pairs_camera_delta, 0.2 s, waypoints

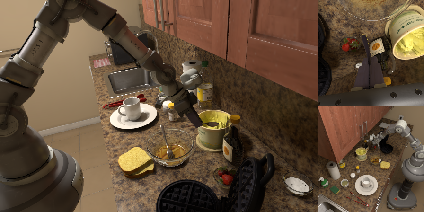R 142 60 802, 57 74 35, 12 -50 86, 5. Camera 667, -10 -87 -49

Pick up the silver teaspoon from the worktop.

position x=-52 y=-8 z=+26 rotation rx=-0.2 ry=-2.1 rz=-0.5 grip=-5
